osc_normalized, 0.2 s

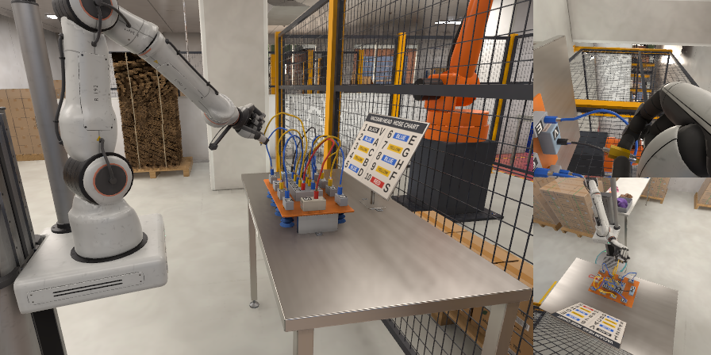R 587 348 1169, 84 9 -54, 4 97 22, 0, tips 26 53 151, 27 81 158, 9 64 89, -14 61 80, -32 60 72. Base. Camera 200 -790 1368, 31 91 -28, 95 -32 -1

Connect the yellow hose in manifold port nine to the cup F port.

[0.072, 0.079, -0.159, -0.120, -0.015, -0.096, 1.00, 0.003, -0.006, 0.007, 0.000, 0.000, 0.000, 0.000, 0.000, 0.000, 0.000, 0.000, 0.000, 0.000, 0.000, 0.000, 0.000, 0.000, 0.000]
